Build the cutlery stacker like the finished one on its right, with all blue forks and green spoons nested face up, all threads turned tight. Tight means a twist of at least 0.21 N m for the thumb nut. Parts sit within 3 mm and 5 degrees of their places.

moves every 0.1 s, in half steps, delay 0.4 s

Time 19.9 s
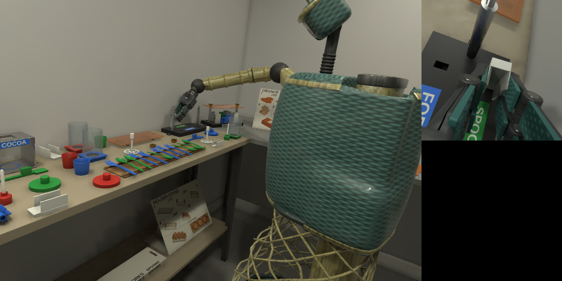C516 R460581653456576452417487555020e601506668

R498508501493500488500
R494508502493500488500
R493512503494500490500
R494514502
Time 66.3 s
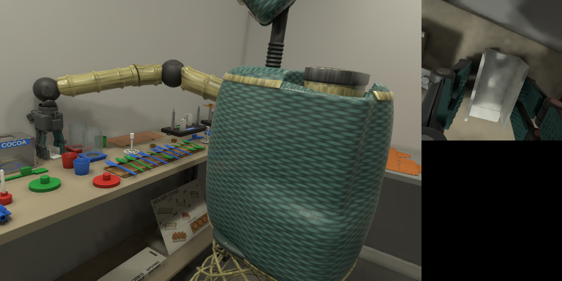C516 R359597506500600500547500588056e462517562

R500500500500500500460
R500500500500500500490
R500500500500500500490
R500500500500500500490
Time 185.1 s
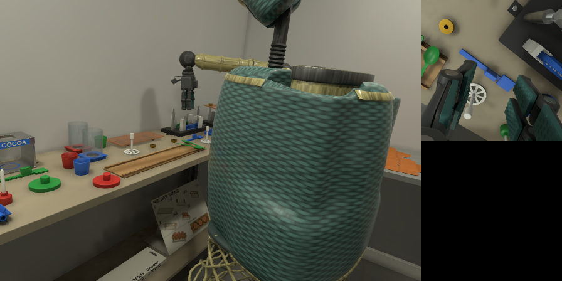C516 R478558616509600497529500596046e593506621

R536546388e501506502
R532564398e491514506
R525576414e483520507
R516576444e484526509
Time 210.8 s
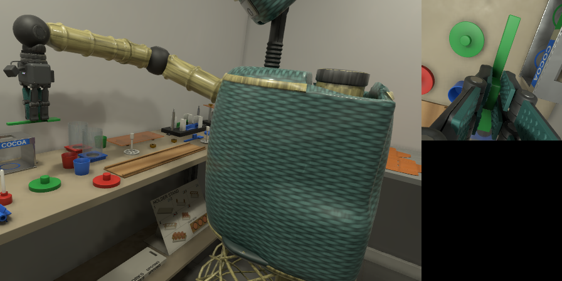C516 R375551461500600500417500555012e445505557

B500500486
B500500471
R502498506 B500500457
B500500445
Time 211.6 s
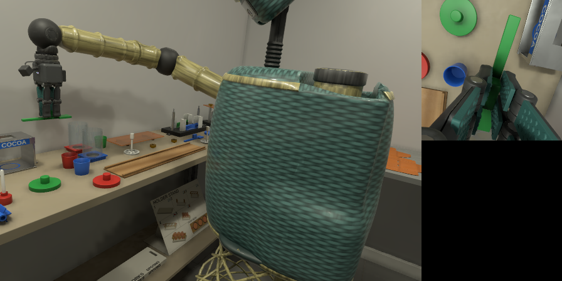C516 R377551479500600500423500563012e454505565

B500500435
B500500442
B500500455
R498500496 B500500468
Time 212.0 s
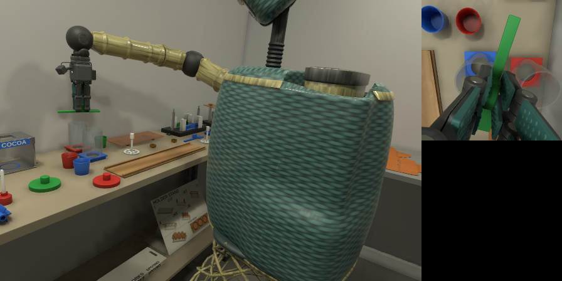C516 R388551516500600500438500579012e481505584

B500500483
R496500495
hold
R499500498
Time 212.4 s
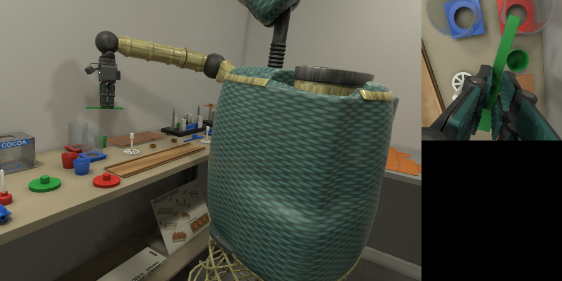C516 R401551541500600500451500587012e505505595

hold
hold
R500500500500498500500
hold
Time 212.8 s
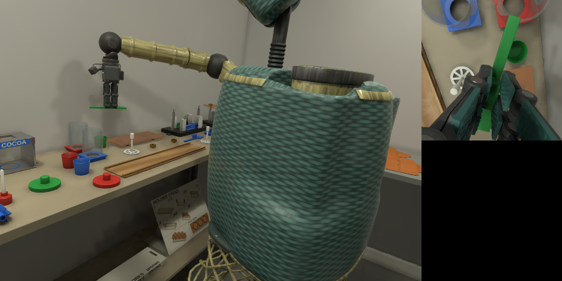C516 R402551543500600500453500588012e509505595

hold
R515488526
R530478557500498500500e542494528
R546472587502494499500e560496540
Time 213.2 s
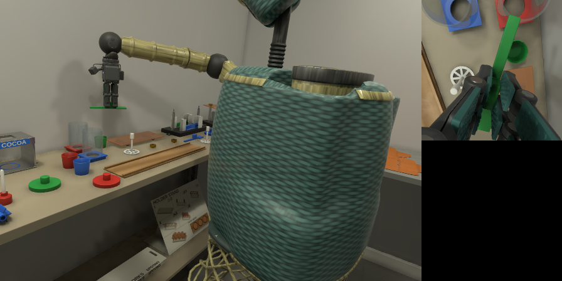C516 R402551543500600500452500588012e509505595

R555476603503490497500e568498544
R558480610505488496500e574498543
R561486613505488496500
R562492615505486496500e581470530
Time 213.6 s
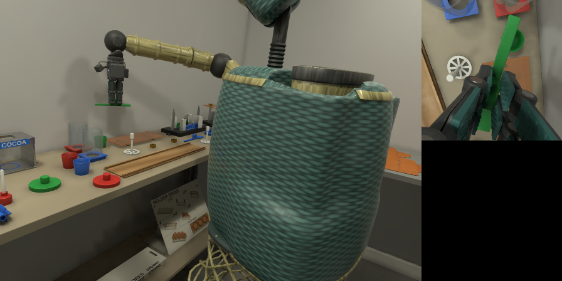C516 R406548551500600500451500587012e514504598

R562496615505484496500e575474525
R559498614507484495500e572494527
R559504614507486495500e565508527
R560508616506486493500e564510526
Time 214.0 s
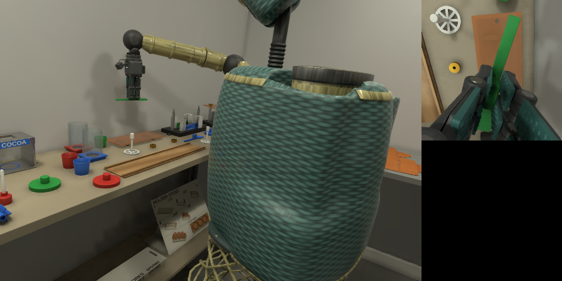C516 R419544576502600503443499582012e530503608

R561512611506484493500e564486515
R559516612505484496500
R559516612505484496500
R559524614504486494500e554518517
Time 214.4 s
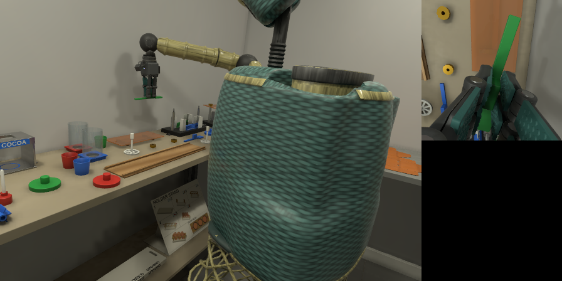C516 R433544601505600507434498575012e546501614

R559530612506486493500e550524516
R557536608507486495500e545526516
R556540605505486496500e543526515
R552548602505488496500e538532515
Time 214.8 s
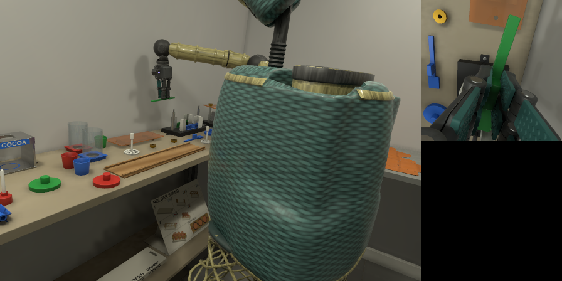C516 R446548626508599511425498567012e560500617

R547554595505490496500e533532512
R539552575e525526509
R527540551502498499500e520522507
R512520525
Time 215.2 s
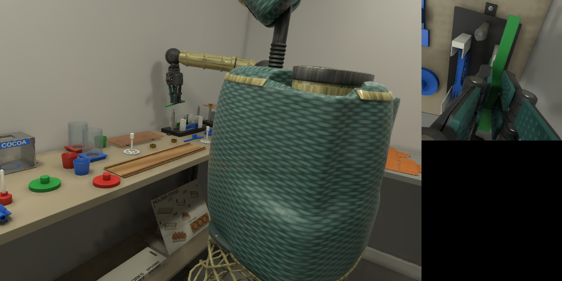C516 R459556650510598514419500559012e570506621

hold
hold
R498500496
R499500498
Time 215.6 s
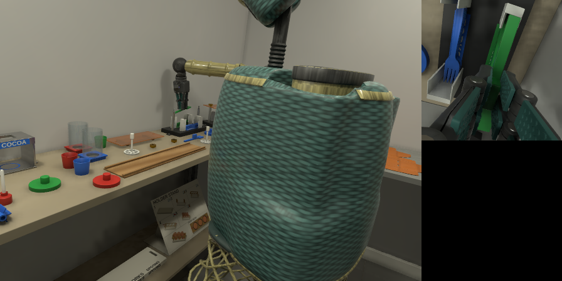C516 R467567665511598516417500556012e576512623

hold
R499510498
R499530498
R499546498
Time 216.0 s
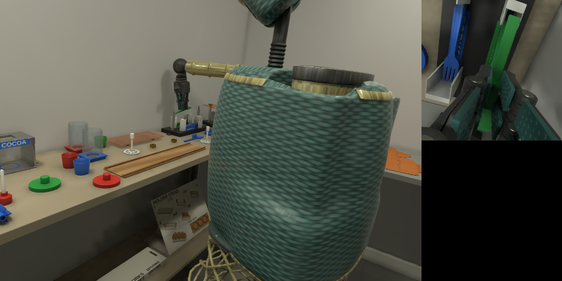C516 R467567665511598517417500556012e576513623

R501550497498502501500
R502542499493502505500e509528507
R503534501487500510500e516536508
R502528504480500515500
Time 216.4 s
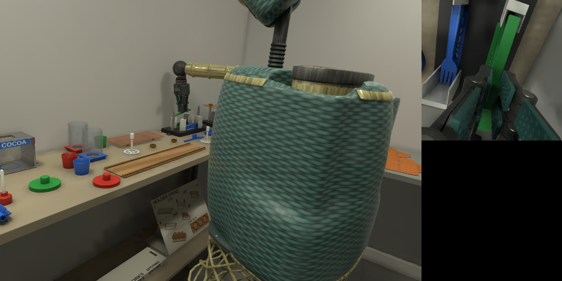C516 R467571665511598517417500556012e576513624

R502524506478500515500
R503516503483500511500
hold
hold
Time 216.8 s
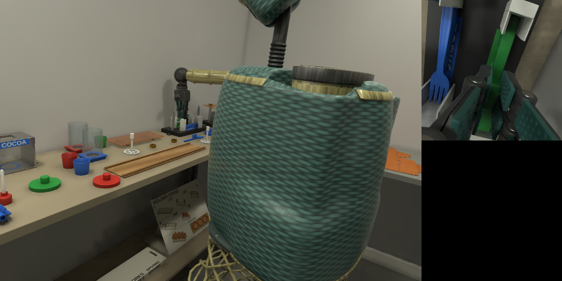C516 R467580665507599510417500556012e578519625

hold
hold
R499500498500500500534
hold
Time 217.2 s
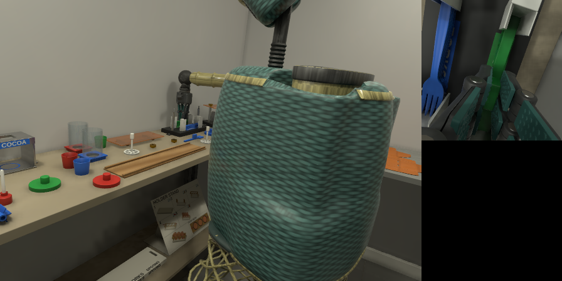C516 R468583665500600500417500556012e581523626

hold
hold
hold
hold
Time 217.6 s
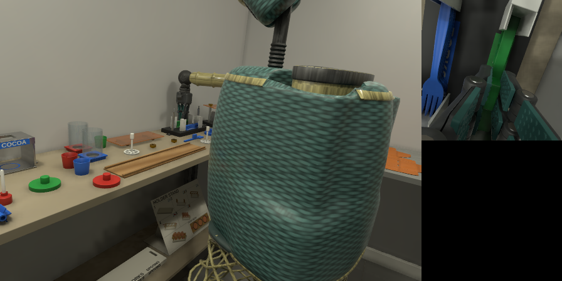C516 R468583665500600500417500556016e581523626

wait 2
R499484498
R501456497
R512436478e518478497
R529430445e542474496
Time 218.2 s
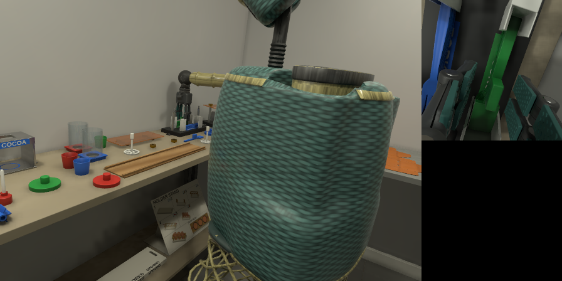C516 R468583665500600500417500556046e581524626

R545444421e567478494
R554466405e573484494
R558494399e573494494
R557518397e571506495
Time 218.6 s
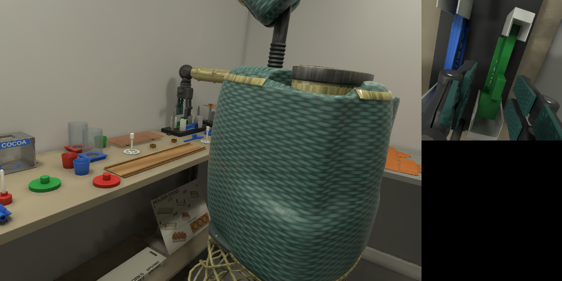C516 R470574662500600500417500556046e583520625

R556540404497498499500e565518495
R550560415e557524496
R538566430e542526498
R525558451e526526500
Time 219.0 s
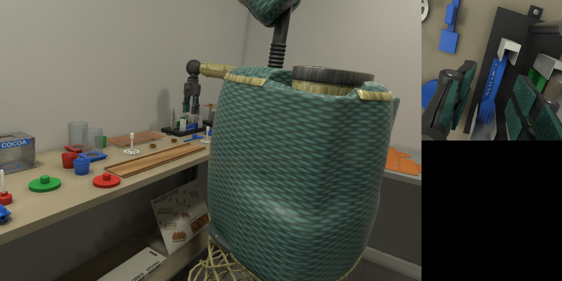C516 R481568642500600501417499556046e598517624

R515540472e515518500
R506520489
R501504497
hold
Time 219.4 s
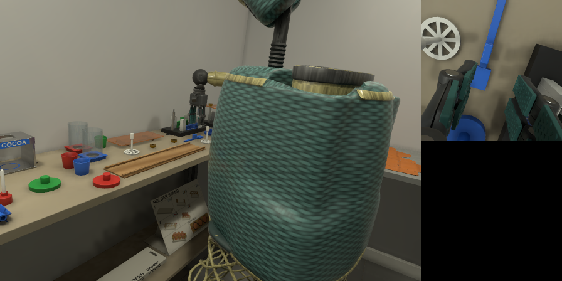C516 R490580625500600501417499555046e610521623

hold
R491522484500500500478
R486546471
R488556475
R492550486e489518505
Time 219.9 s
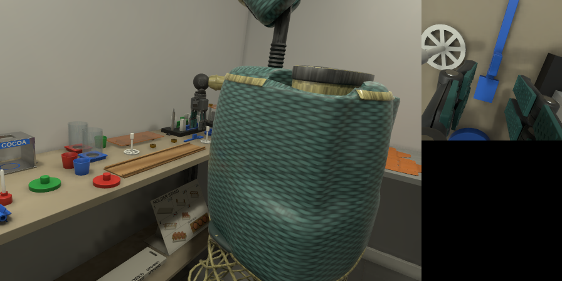C516 R492584623500600500417500555046e612523623

R497530493e497518503
hold
hold
hold
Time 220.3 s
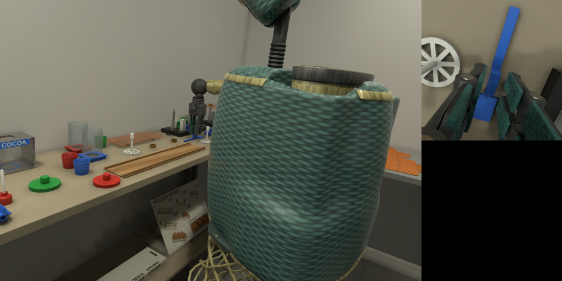C516 R490592619500600500417500555024e609525624

R500498500500500500483
hold
hold
hold
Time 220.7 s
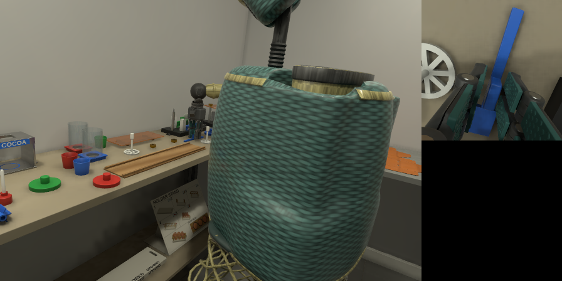C516 R489596618500600500417500555024e609527624

hold
hold
hold
hold
R498496501
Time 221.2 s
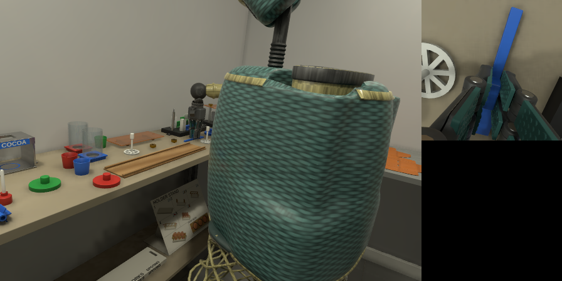C516 R489596618500600500417500555012e609527624

R497470503
R497438510502500499500
R494410526507500495500e490460496
R489398548510500492500e477458496
R484404571513500490500e471458497
R480418588515500489500e460458497
R477442602516500491500e454470499
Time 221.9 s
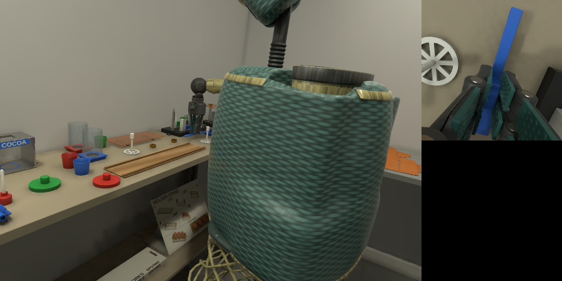C516 R489587620500600501417500556012e609524624

R475466608516500491500e452478500
R481494590512500493500e464494502
R486512566
R493514535
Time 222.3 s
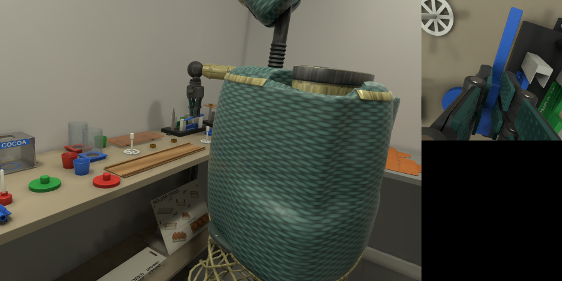C516 R486567637507599510417500555012e602515623

hold
R499500498
R499500498502500499500
R500500500
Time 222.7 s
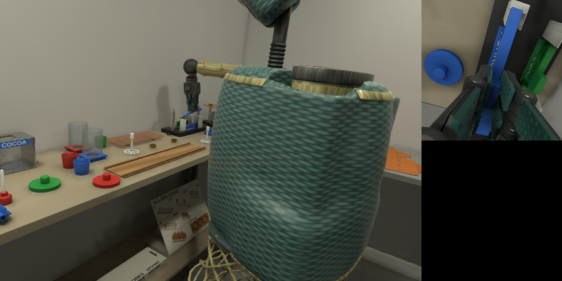C516 R482566654511598515417501556012e594513623

R499504498
R499520498
R500538500
R501550502e504524505
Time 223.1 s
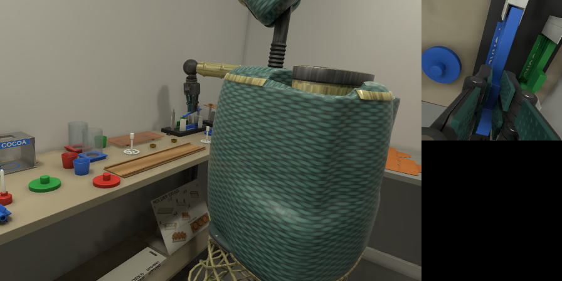C516 R482567654511598517417500556012e594513624

R501550502497500503500
R501542502490500508500
R503532501483500511500
R503526503479500513500
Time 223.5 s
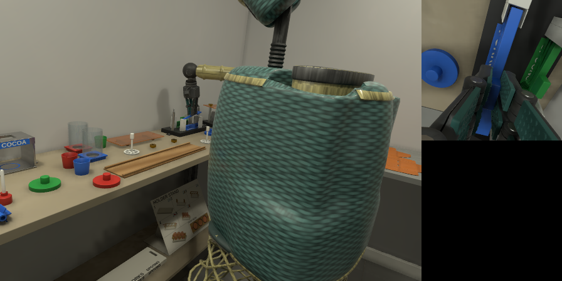C516 R482573655511598517417500556012e593514624

R503524503480502515500
R501514502487500510500
hold
R499498498500500500500
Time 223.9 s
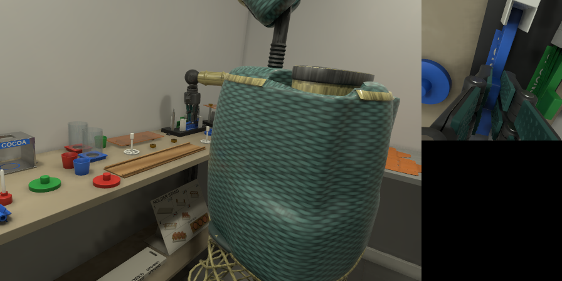C516 R482581655505600508417500556012e596520625

hold
hold
hold
R499500498500500500534
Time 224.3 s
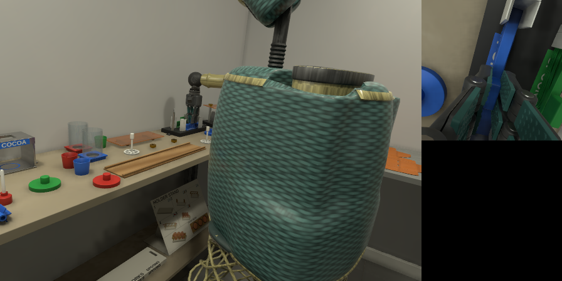C516 R482584656500600500417500556012e599523625

hold
hold
hold
hold
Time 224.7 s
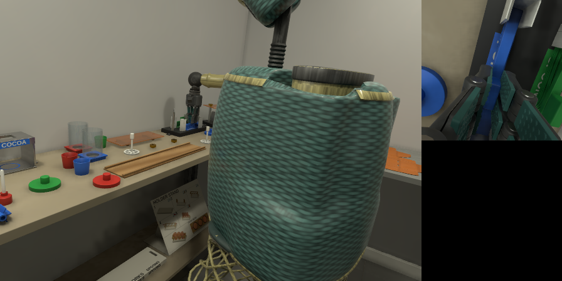C516 R483584656500600500417500556012e599523625

hold
R499494498500500500483
R499468498501500502500e508498499
R497440497500498511500e518492497
R493430492497496536500e562504492
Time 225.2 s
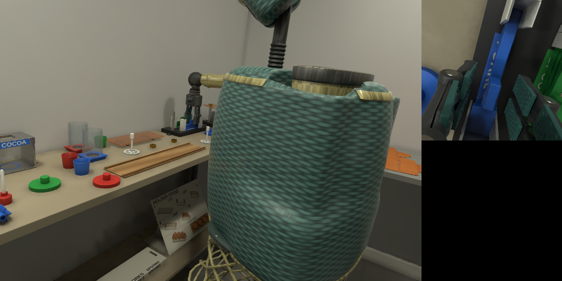C516 R483584656500600500417500556046e599523625

R488432486494494561500e601528487
R489446483495494571500
R486458482498496574500
R480464478499498576500
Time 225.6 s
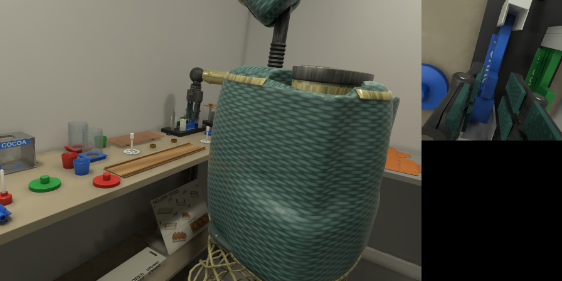C516 R482576655493600500417494555029e601522625

R480466473499498576500
R482470473501500577500
R479472470503502576500
R475470460505502576500
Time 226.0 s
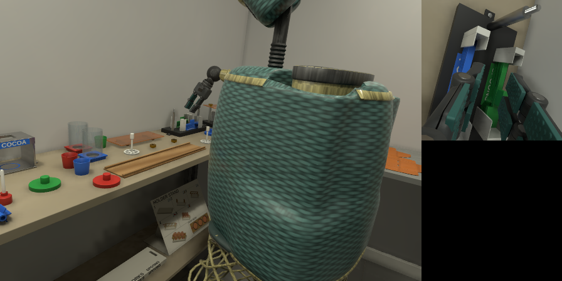C516 R479565652444583497428454552029e623530621

R473470455505504571500
R474476452507508553500
R472484453506510536500
R468484448508508529500
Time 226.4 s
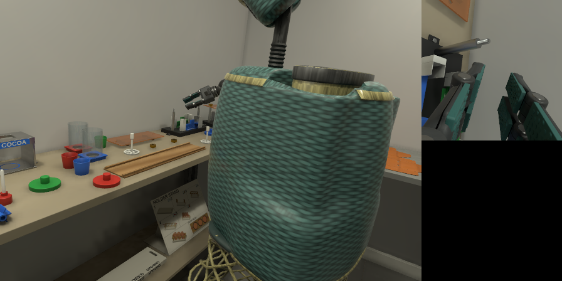C516 R474558646409542498463422551029e641541615

R469484446506506526500
R475488454504506516500
R481496464504504505500
R483498470504504500500
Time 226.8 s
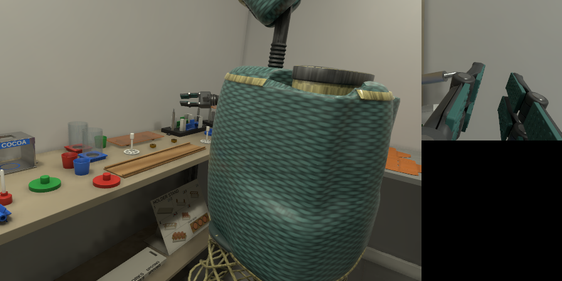C516 R469553636400508505496412547029e645548613

R483500474502504499500
R482498473502504499500
R484498472502504499500
R484498472502504499500
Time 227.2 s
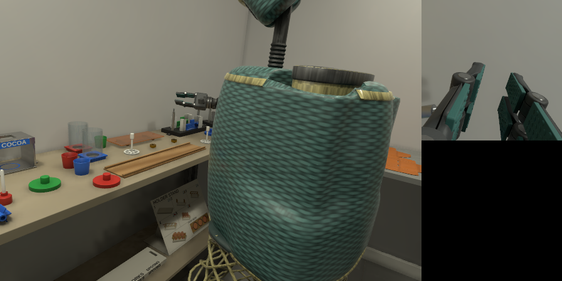C516 R464552627400498509506410544029e641538615

R482498466503504497500e474466506
R472502453503506492500
R464504439504510490500
R459506430505510485500
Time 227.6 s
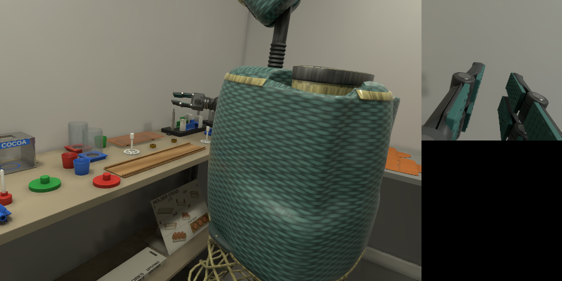C516 R460551622401498512507410542029e636530616

R456512425504510479500e403386496
R455516421504512472500e386372486
R456522423503512471500
R456524425502512469500
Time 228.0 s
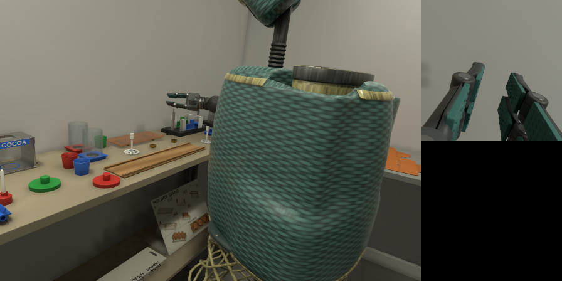C516 R454552611402502518505408539029e626518618

R460526428502510467500
R461530432501510465500e371376432
R464534437501510465500
R468536442501508465500
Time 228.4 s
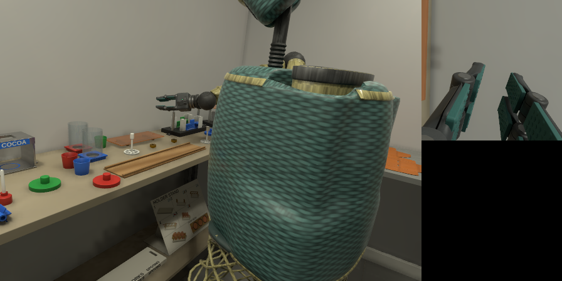C516 R445556595406520526490408537029e604493616

R472538447500508463500
R477542453498508464500e390416394
R479546459498506464500e394432390
R481548464498506464500e393436380
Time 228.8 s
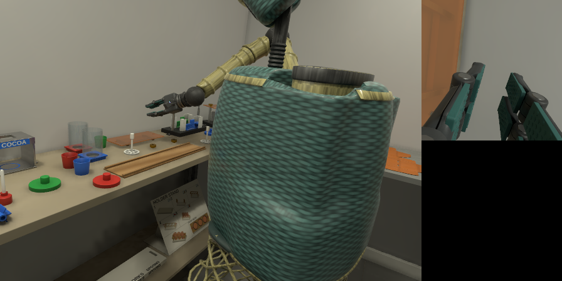C516 R437563581415543532470412538029e575467602

R487550473498506464500e396446372
R492552480496506465500e401456370
R496534491496504476500e434474406
R499512498e474488457
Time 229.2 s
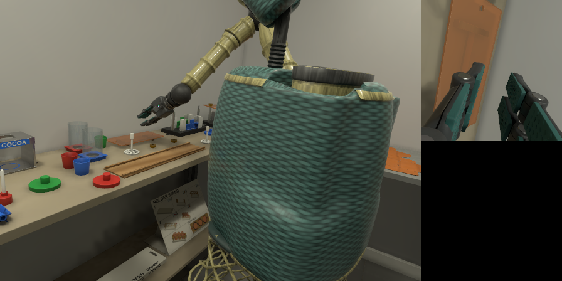C516 R431572571431563536450423540029e551449580

Re495496489
hold
R499502498
R494524500e486520519
